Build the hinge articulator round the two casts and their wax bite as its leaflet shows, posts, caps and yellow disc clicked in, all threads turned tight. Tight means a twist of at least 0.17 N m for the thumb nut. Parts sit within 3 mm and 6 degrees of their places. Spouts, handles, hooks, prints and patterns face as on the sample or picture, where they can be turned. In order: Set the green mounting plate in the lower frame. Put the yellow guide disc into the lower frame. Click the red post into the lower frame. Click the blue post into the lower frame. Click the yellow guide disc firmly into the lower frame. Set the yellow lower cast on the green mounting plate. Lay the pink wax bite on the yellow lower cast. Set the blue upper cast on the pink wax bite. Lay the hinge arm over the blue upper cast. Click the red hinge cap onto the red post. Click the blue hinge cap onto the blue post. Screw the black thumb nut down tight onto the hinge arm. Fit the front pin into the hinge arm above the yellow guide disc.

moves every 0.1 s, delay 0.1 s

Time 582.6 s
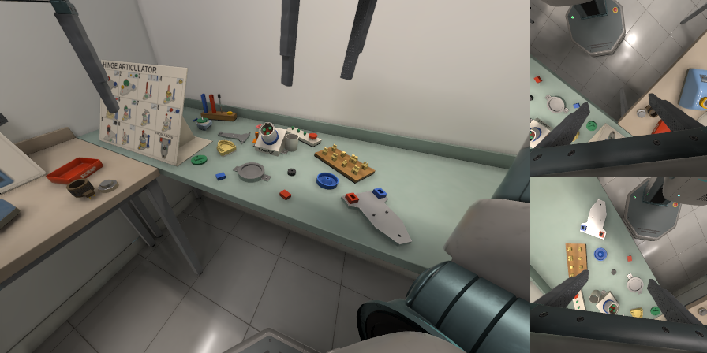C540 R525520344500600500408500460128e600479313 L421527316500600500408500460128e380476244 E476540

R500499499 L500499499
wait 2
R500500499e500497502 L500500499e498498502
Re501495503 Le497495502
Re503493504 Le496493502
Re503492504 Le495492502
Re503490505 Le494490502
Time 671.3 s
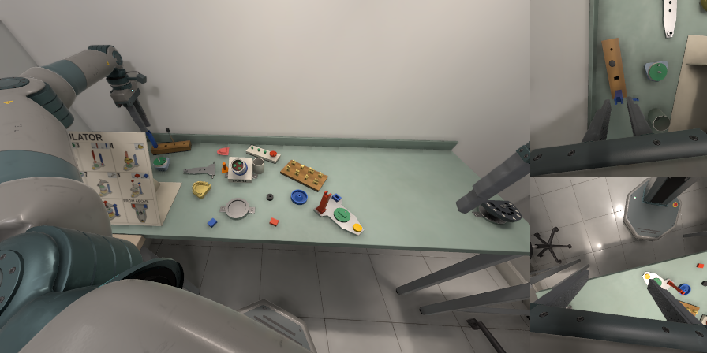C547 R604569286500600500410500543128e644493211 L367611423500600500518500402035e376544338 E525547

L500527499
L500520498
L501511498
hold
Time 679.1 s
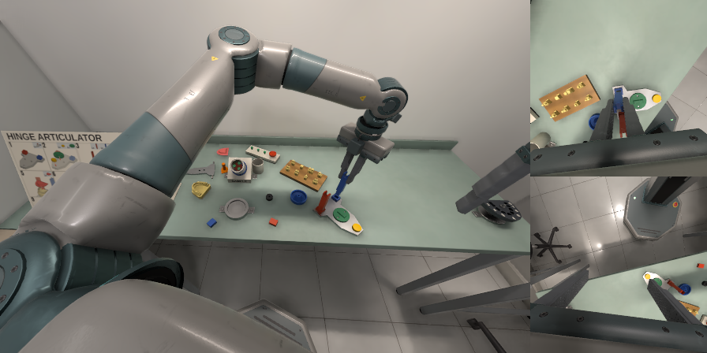C547 R604569286500600500410500543128e643493211 L566611348500600500559500419020e482527356 E525547

L498509499
L498508499
L498507499
hold
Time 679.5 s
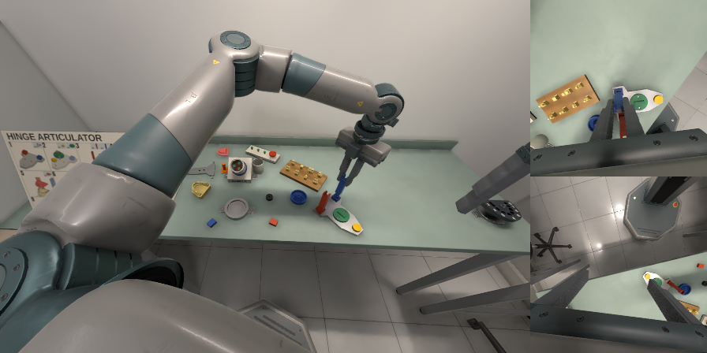C547 R604569286500600500410500543128e643493211 L565615348500600500559500419020e482529356 E525547

L498502500500499500500
hold
hold
hold
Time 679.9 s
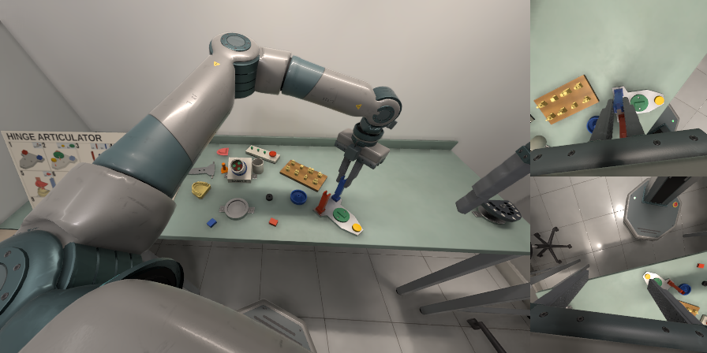C547 R604569286500600500410500543128e643493211 L565615348500600500559500419020e482529356 E525547

L499502500
L499506500
L498510499
L498511499
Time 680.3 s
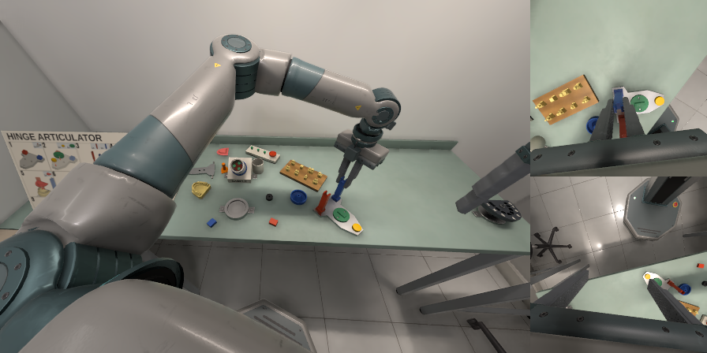C547 R604569286500600500410500543128e643493211 L565618348500600500559500420020e482530357 E525547

L498510499
L499508499
L499505499
hold
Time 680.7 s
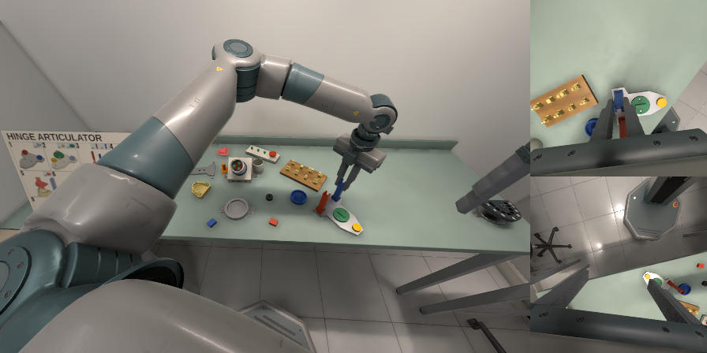C547 R604569286500600500410500543128e643493211 L565620348500600500559500420020e483532357 E525547

hold
hold
L499506500
L499509500
hold
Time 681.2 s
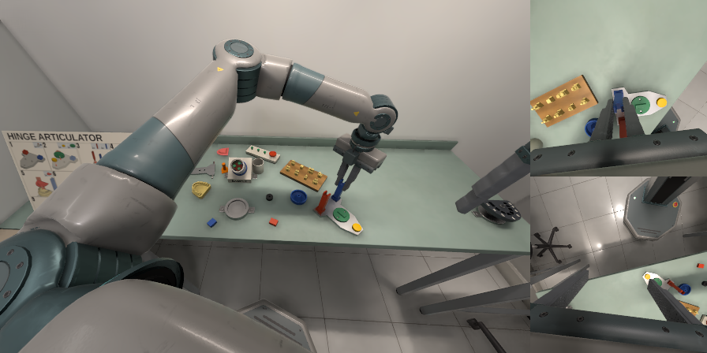C547 R604569286500600500410500543128e644493211 L566620348500600500559500420020e483532357 E525547

L498510500
hold
hold
L498511499
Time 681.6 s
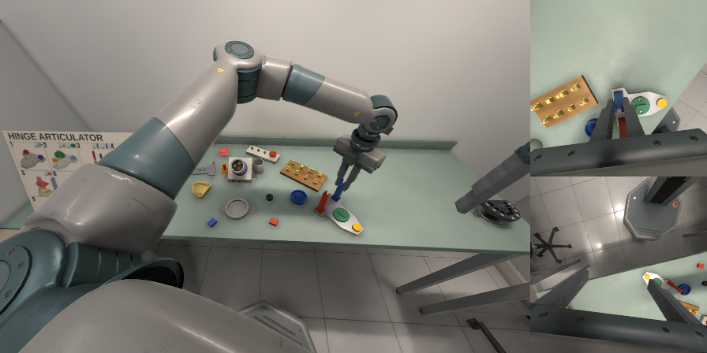C547 R604570286500600500410500543128e644493212 L566620348500600500559500420020e483533357 E525547

L498512499
L498513499
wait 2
L498514499
L498516499
hold
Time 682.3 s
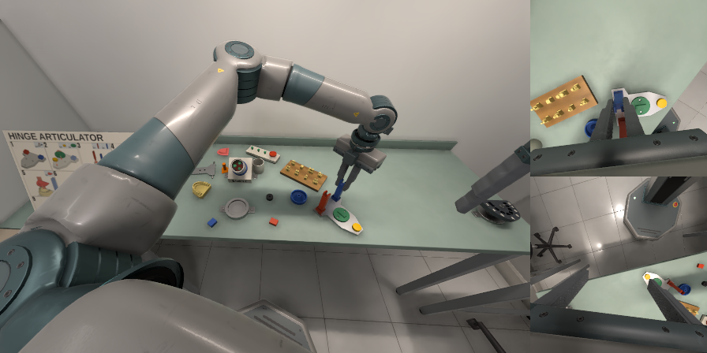C547 R604570286500600500410500543128e644493212 L566620349500600500560500420020e484533358 E525547

hold
L497514499500501501500
hold
hold
L498505499
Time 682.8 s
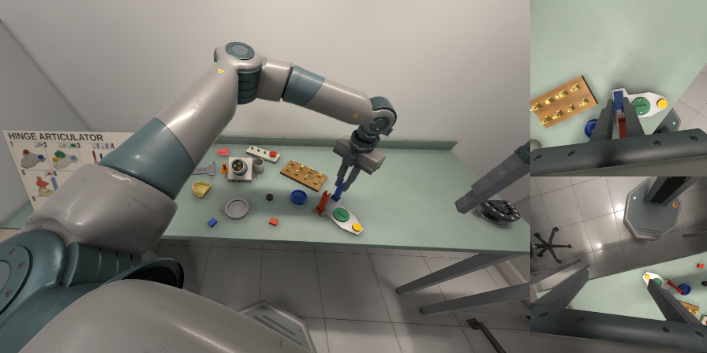C547 R604570286500600500410500543128e644493212 L566621349500600501560500420020e484533358 E525547

L498499499
L498497499
hold
hold
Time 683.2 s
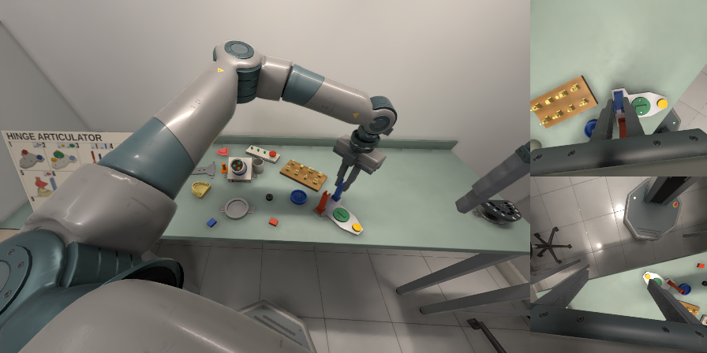C547 R604569286500600500410500543128e643493211 L566620348500600501560500420020e483532357 E525547

hold
hold
hold
L498497499499501500512
hold
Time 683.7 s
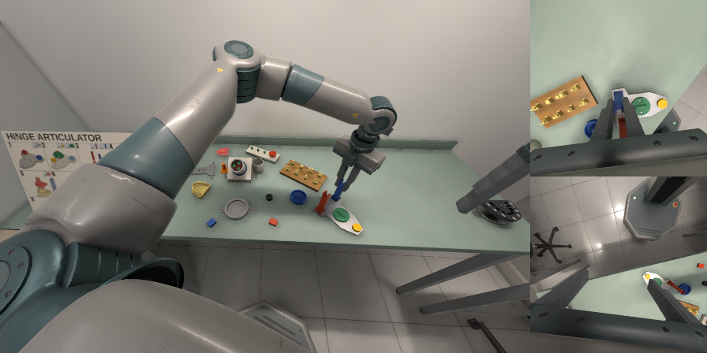C547 R604569285500600500410500543128e643493211 L566621348500600501560500420020e483532357 E525547

hold
L498500500500500501500
L499496500
L499489499
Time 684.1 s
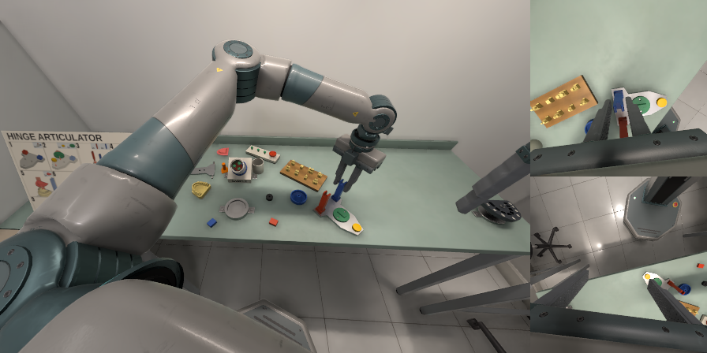C547 R604569286500600500410500543128e643493211 L565620348500600500559500419032e483532357 E525547

L499474498e500484496
L499459497
L502458486500500500469
L508473468
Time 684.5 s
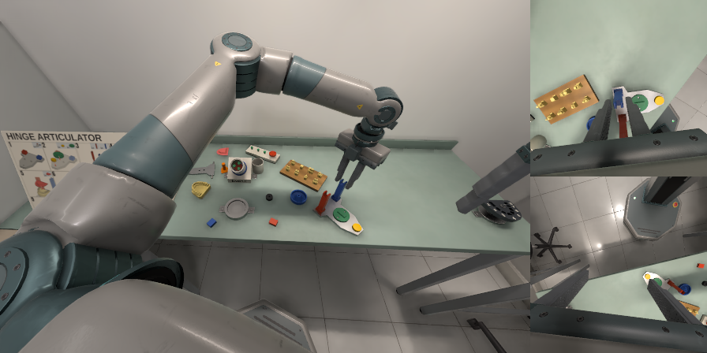C547 R604569285500600500410500543128e643493211 L566609347500600500559500419030e483525355 E525547

L512497453
L515518446
L514533446
L513543449
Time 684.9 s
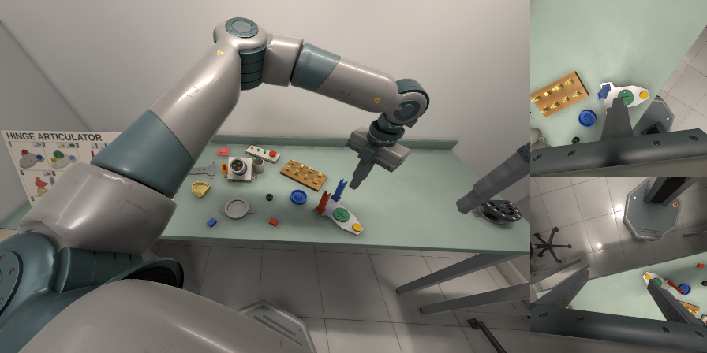C547 R604569286500600500410500543128e643493211 L570612331499600500559501419000e490525352 E525547

L511547456
L509548464
L505544475
L503535486
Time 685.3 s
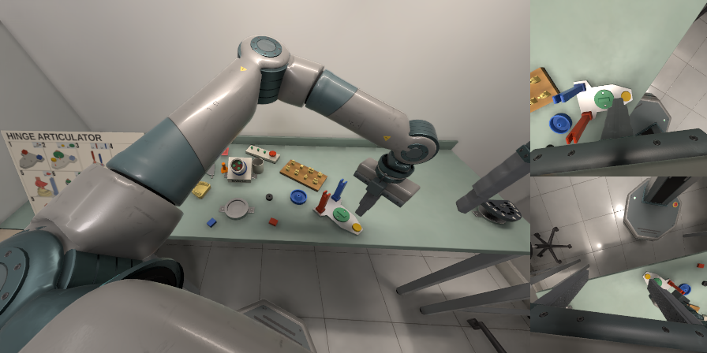C547 R604569286500600500410500543128e643493211 L574625320499600500559501419000e499533349 E525547

L500526494500500499500
L499519497
L499514499
L499508499
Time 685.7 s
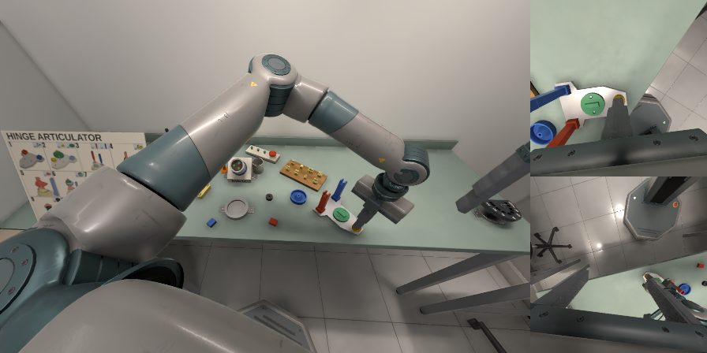C547 R604569286500600500410500543128e643493211 L574635318500600500559500419000e501538349 E525547

hold
hold
hold
L499507499e502502499
L499511499
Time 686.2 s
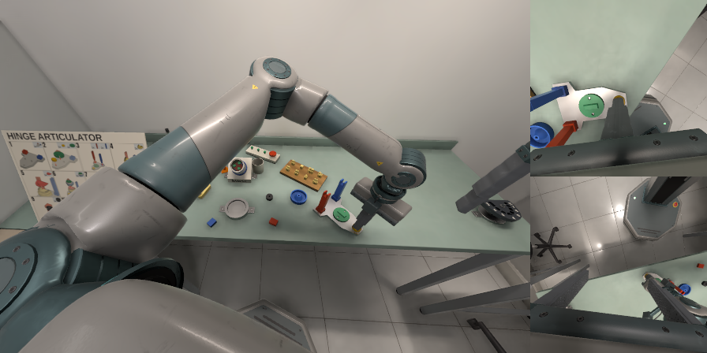C547 R604569286500600500410500543128e643493211 L574635318500600500559500419000e501538349 E525547

L499516499
L499520500
L499520500
hold
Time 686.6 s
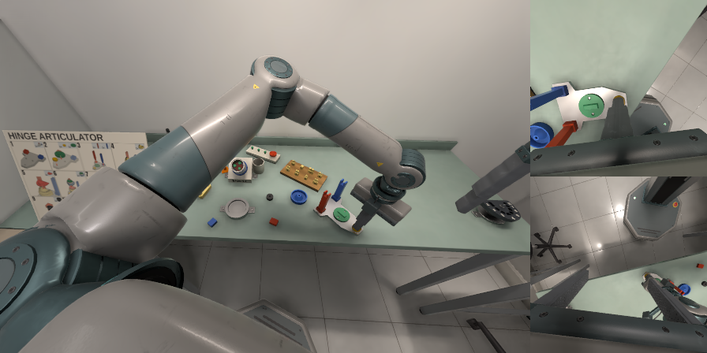C547 R604569286500600500410500543128e644493212 L575636318500600501559500419000e503538350 E525547

hold
L499515499
L499509499
L499505499
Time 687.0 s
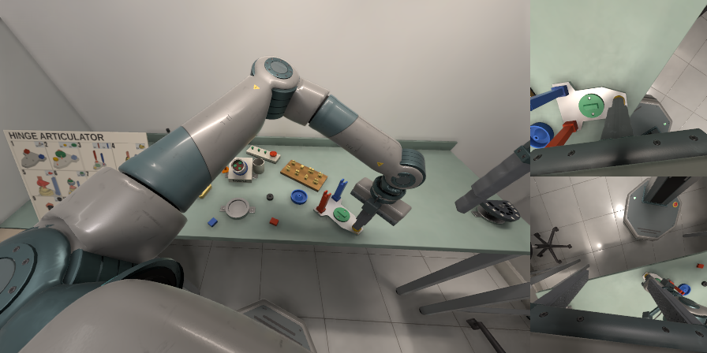C547 R604569286500600500410500543128e644493212 L575636318500600501559501419000e503538349 E525547

L499500499
L499494500
L500486501
L502471506
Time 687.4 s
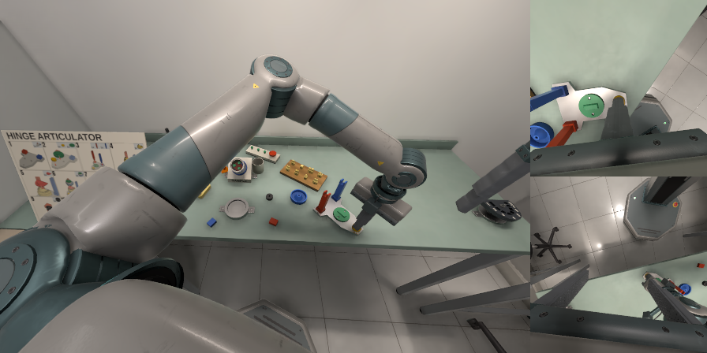C547 R604569286500600500410500543128e643493211 L574635318499600500559500419000e501537349 E525547

L504458511
L507449517
L509445520
L509447521
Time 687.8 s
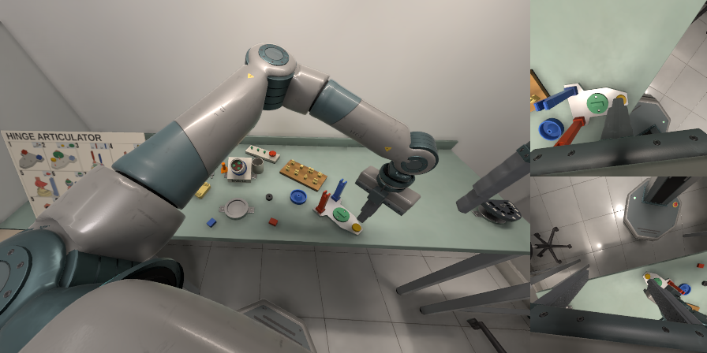C547 R604569286500600500410500543128e643493211 L576622322500600500559500419000e499529349 E525547

L508453519
L506464515
L504475511
L502485506
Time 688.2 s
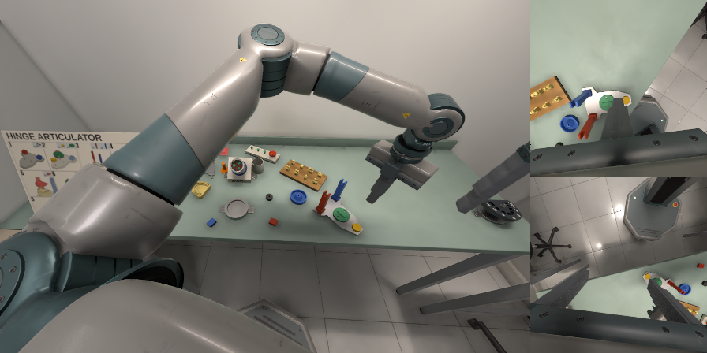C547 R604569286500600500410500543128e643493211 L579608328500600500559500419000e498524348 E525547

L500493503
hold
hold
B500499501
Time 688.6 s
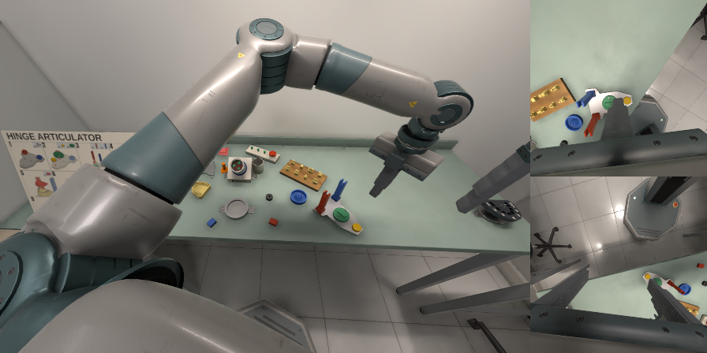C547 R604569286500600500410500543128e643493211 L580606329500600500559500419000e498523347 E525547

B501491508
B502477521
B504463535
B506453544
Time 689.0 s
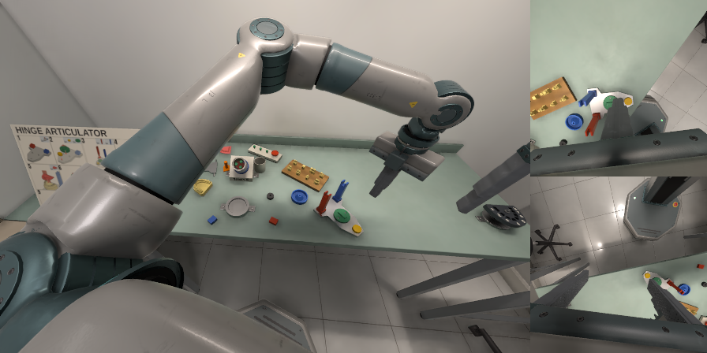C547 R604569286501600500410501543128e645493211 L580605329500600500559500419000e500523347 E525547

B506450547
B505454544
B504465534
B503480520
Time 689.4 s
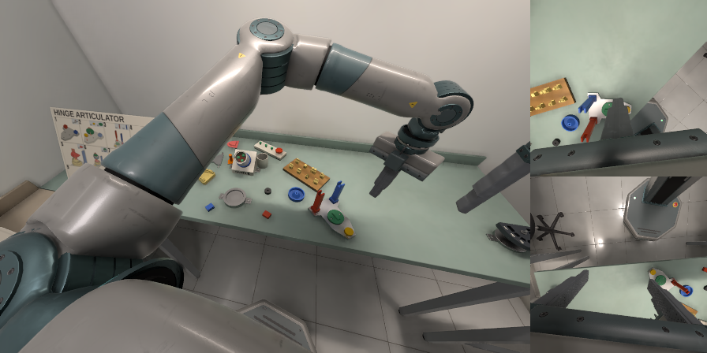C547 R603570286500600500410500543128e640493211 L579606329499600500559501419000e496523348 E525547

hold
hold
hold
hold
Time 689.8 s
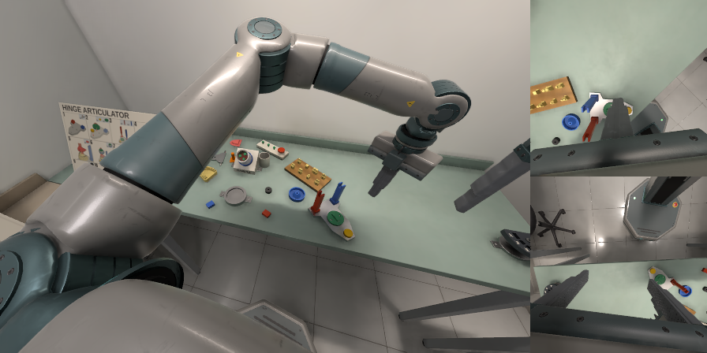C547 R603569286500600500409501543128e644492211 L579605329500600500559500419000e498523347 E525547

hold
hold
hold
hold
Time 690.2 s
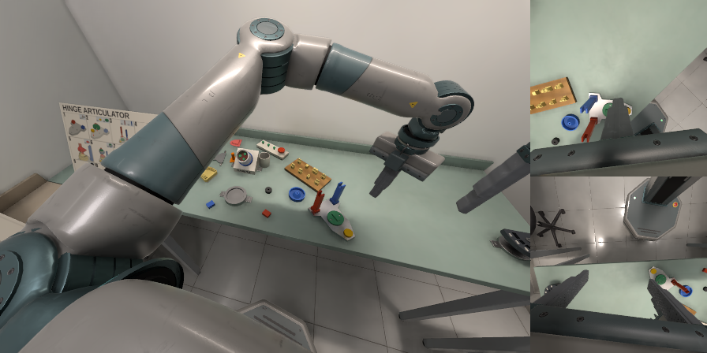C547 R604569286500600500410500543128e643493211 L579606329500600500559500419000e498523347 E525547

hold
hold
hold
L493495502500500500540
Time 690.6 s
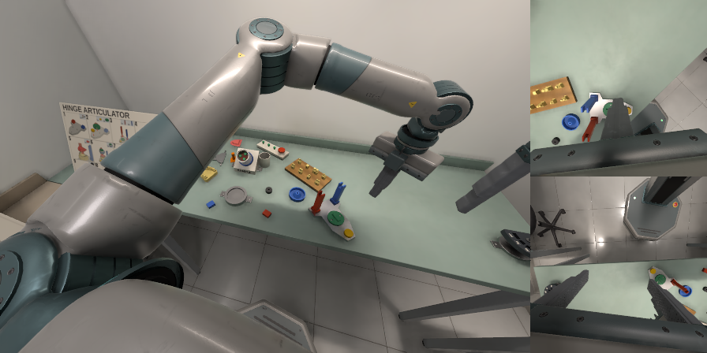C547 R604569286500600500410500543128e643493211 L580606329500600500559500419000e498523347 E525547

L484491505500499500540
L467489511500498500540
L452490517500497500537
L439493521500497500500
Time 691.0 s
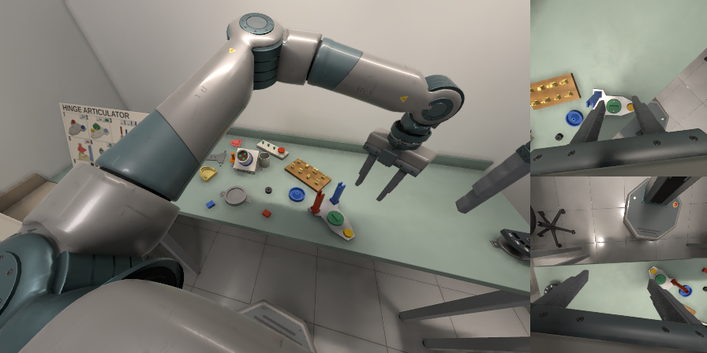C547 R603569286500600500410500543128e643493211 L569603333500600501561500421077e490521351 E525547

L433497523500497500500
L431500524500496500500
L431502524500496500500
L431503524499495500500e433501513
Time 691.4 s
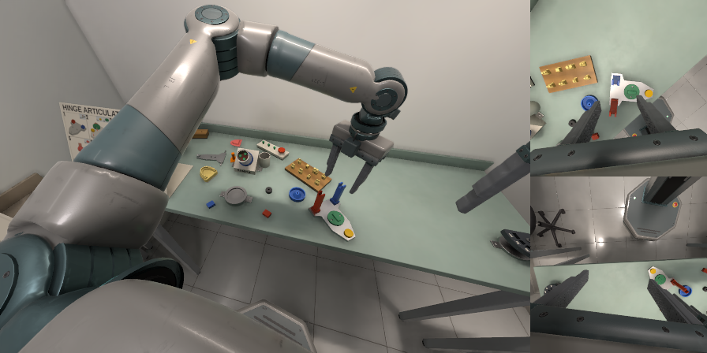C547 R604569286500600500410500543128e643493211 L551603340501600501564500423077e469520358 E525547

L430504524499495501500
L430506524500495501500
L430507524500495501500
L431507524500495501500
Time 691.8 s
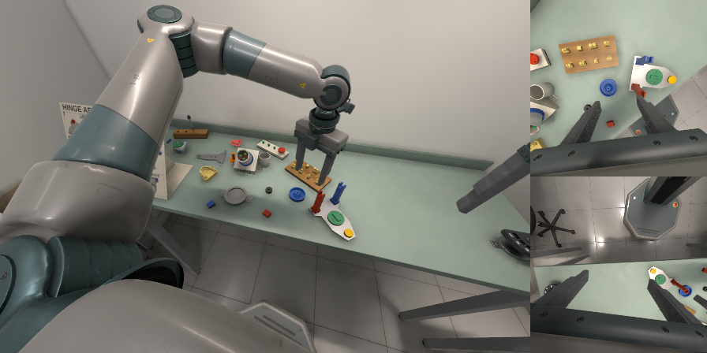C547 R604569286500600500410500543128e644493211 L529605348501600500568500427077e446520360 E525547

L431507524500495501500e431509497
L431508524500495500500e431510493
L431508523500494500500e432511489
L431509523500494500500e433514486
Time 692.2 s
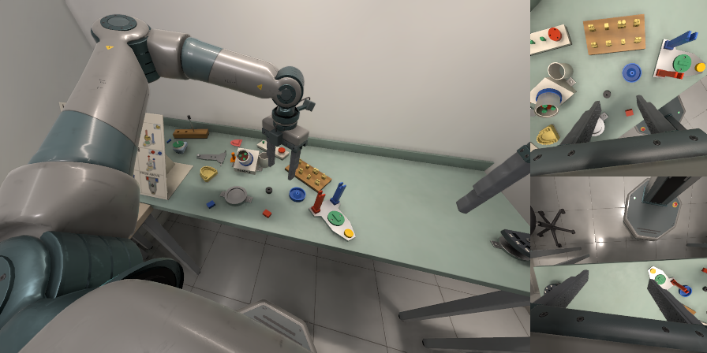C547 R604569286500600500410500543128e644493211 L507607356501600500572500431077e423524359 E525547

L431509523500494501500
L431510524500495501500
L432511524500495501500
L432512524500495501500
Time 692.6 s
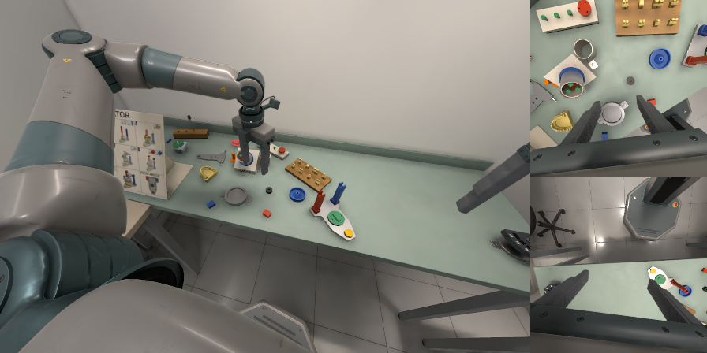C547 R604569286500600500410500543128e644493211 L485611364501600500576500435077e401529352 E525547

L432512523500495500500e446518473
L432512523500495500500
L432513523500495500500
L433515523500496501500
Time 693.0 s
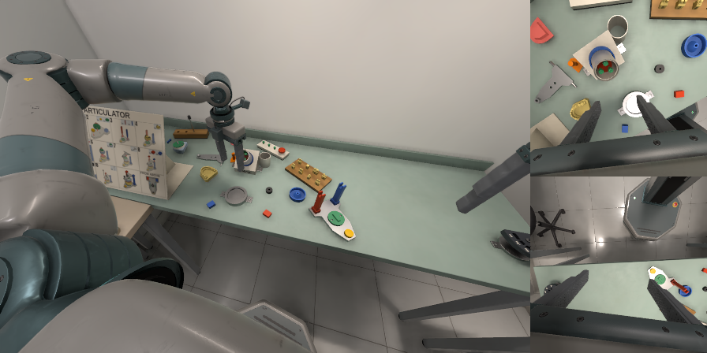C547 R604569286500600500410500543128e644493211 L463615372501600500580499440077e383536343 E525547

L434516523501496501500
L438519522501497501500
L445520519501497501500
L461520513e485509486
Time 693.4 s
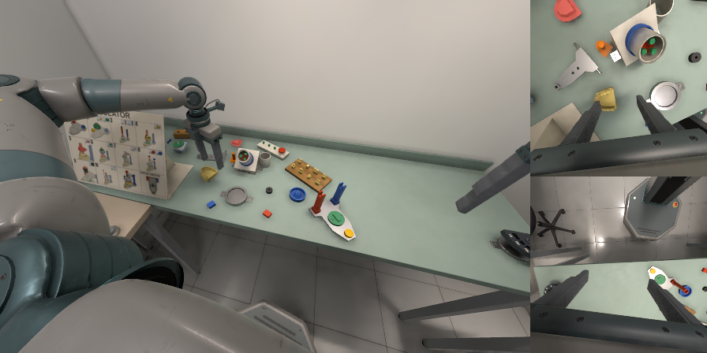C547 R604569286500600500410500543128e644493211 L441622380501600500582499443077e372543334 E525547

L477519507
L490513503
hold
L499501499500499500500
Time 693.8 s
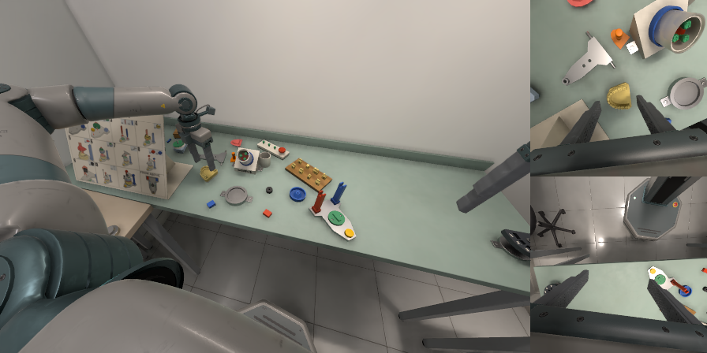C547 R604569286500600500410500543128e644493211 L437626381500600500582500443077e369544332 E525547

hold
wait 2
L501499499
hold
L502499499
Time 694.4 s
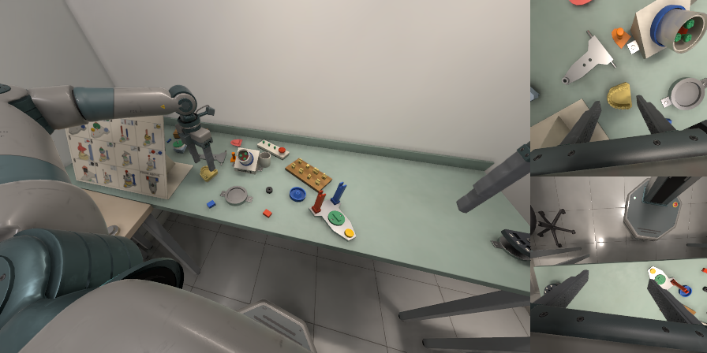C547 R604569286500600500410500543128e644493211 L437626381500600500583500444077e369544332 E525547

L503499498
hold
hold
hold
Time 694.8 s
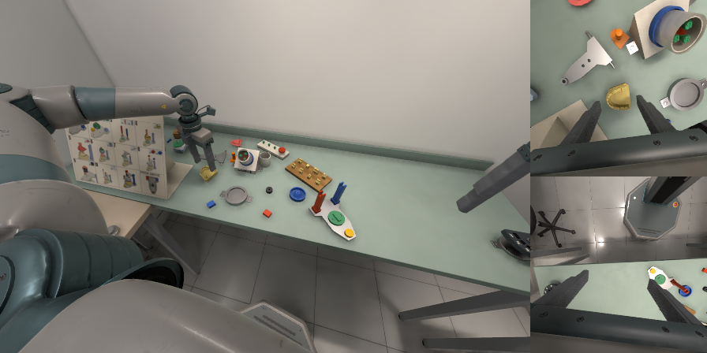C547 R604569286500600500410500543128e644493211 L438626381500600500583500444077e370544332 E525547

hold
L499507499
L498516498500501500500
L498528498
L499533498
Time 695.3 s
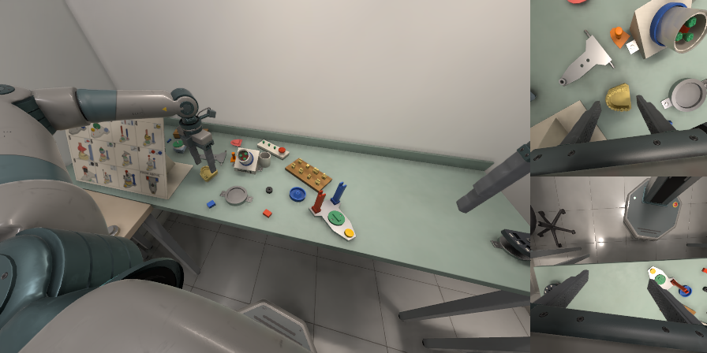C547 R604569286500600500410500543128e644493211 L437632381500600500582500443077e370545332 E525547

L500530499
L500522499
L500512499
hold
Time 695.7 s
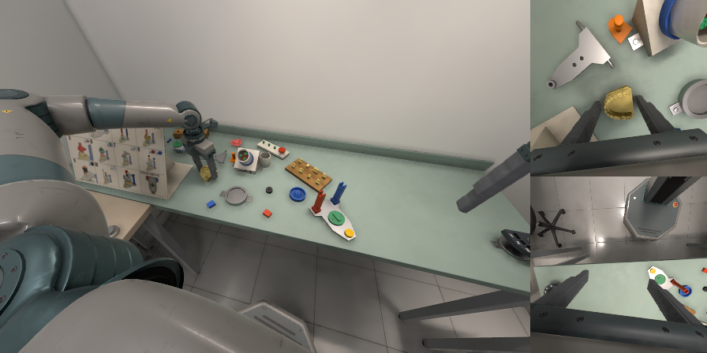C547 R604569286500600500410500543128e644493211 L437639381500600500582500443077e371547334 E525547

hold
hold
L500500499500500500460
L500500499500500500460
L500499499500500500460
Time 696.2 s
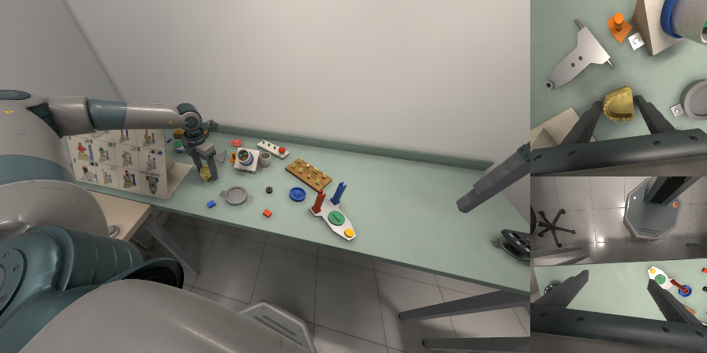C547 R604569286500600500410500543128e644493211 L437640381500600500582500443060e371548334 E525547

L501499499501500500490
L500499499501500500490
L500499499500500500490
hold
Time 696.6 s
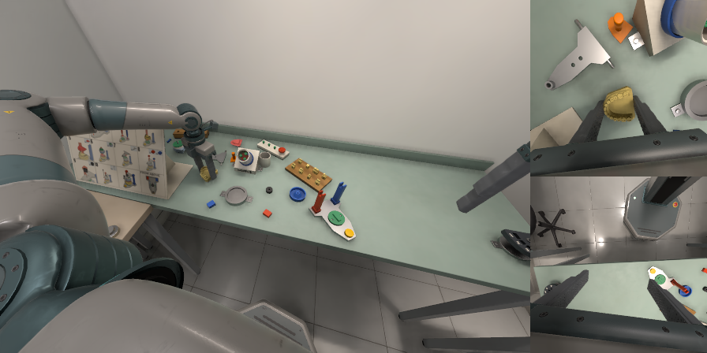C547 R604569286500600500410500543128e644493211 L437640381500600500582500443060e371548334 E525547

hold
hold
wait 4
L500490498501501500500
L503480497501504500500
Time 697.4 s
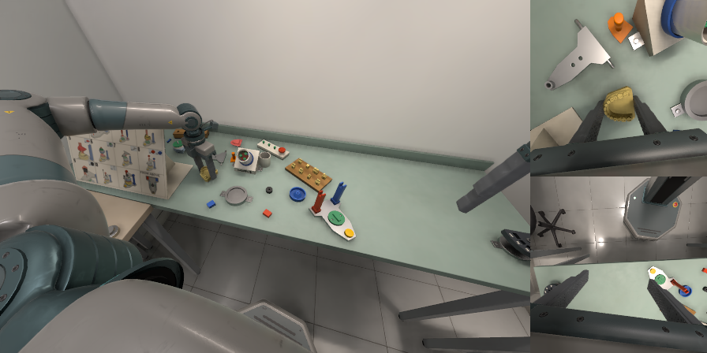C547 R604569286500600500410500543128e644493211 L437639381500600500582500443060e371548333 E525547

L516468492501513500500
L531460485500523500500e513483511
L546457479500532500500
L555459475500539500500
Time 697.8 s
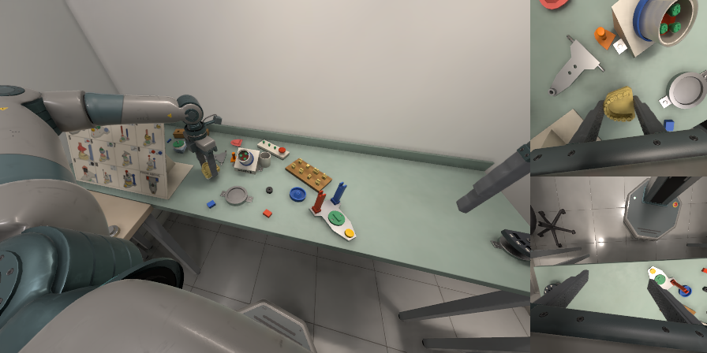C547 R604569286500600500410500543128e644493211 L447627377500600501565501424060e373544335 E525547

L560462472500544500500
L561465471500548500500e540476528
L562468470499551500500e545475529
L562470471499553500500e547475528
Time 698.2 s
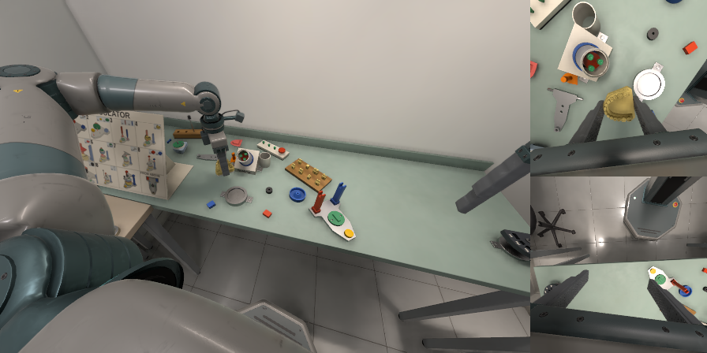C547 R604569286500600500410500543128e644493211 L464618369500600501524501403060e384537344 E525547

L561472471500554500500e551478527
L560474472500554500500e552479525
L559476472500554500500e553480523
L559478473500554500500e556484522
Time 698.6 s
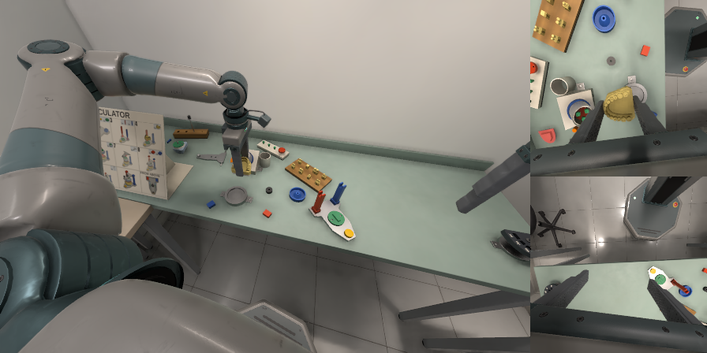C547 R604569286500600500410500543128e644493211 L484609360500600501464500407060e400529352 E525547

L558480472500554500500e558484519
L558481472500554500500e559487517
L558483473499554500500e561488515
L559484473499554500500e562491513
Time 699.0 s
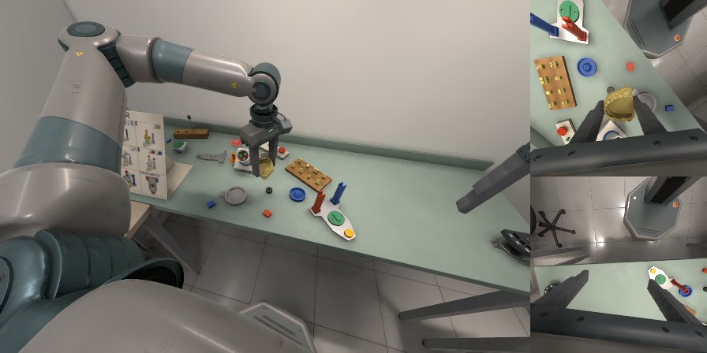C547 R604569286500600500410500543128e644493211 L503603352499600501417500444060e419524358 E525547

L560486472499554500500e564493511
L561487471500555499500e566497508
L563490471500555499500e568498505
L564493470500554499500e570501502
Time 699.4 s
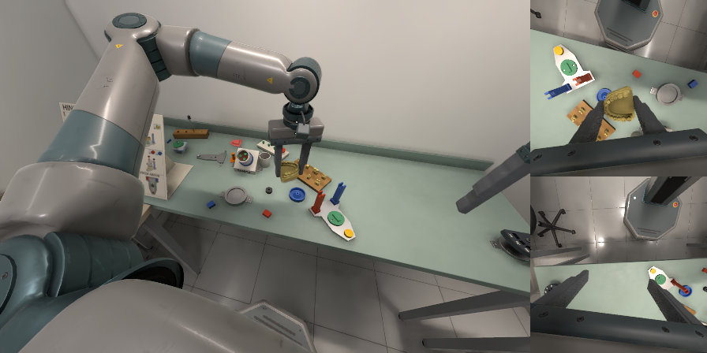C547 R604569286500600500410500543128e644493211 L523600343500600500400500502060e440522361 E525547

L565497469500553500500e573504499
L566502469500552499500e575510496
L565512470500550499500e573516494
L562522471500548499500
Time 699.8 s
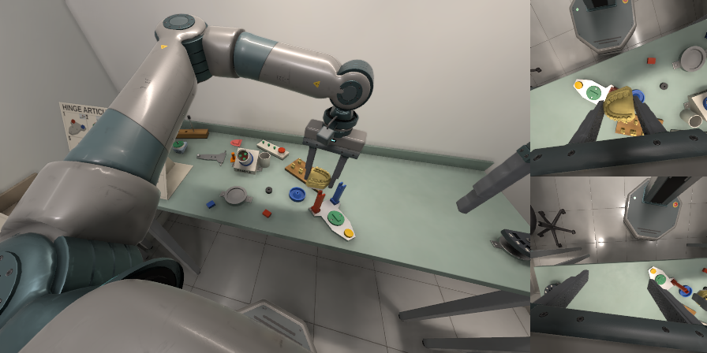C547 R604569286500600500410500543128e643493211 L544600333499600500418499557060e464524360 E525547

L551537476500544499500
L539550481500539499500
L523559489500528499500
L511560495501518499500
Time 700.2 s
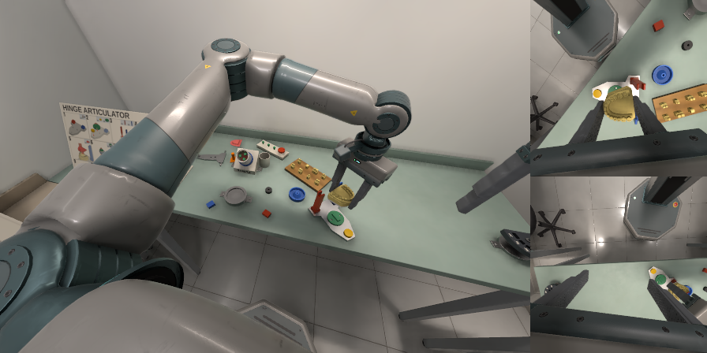C547 R604569286500600500410500543128e643493211 L559614327499600500451500587060e481535358 E525547

L503550498
L499537500
L498521499
L498509499500500500500
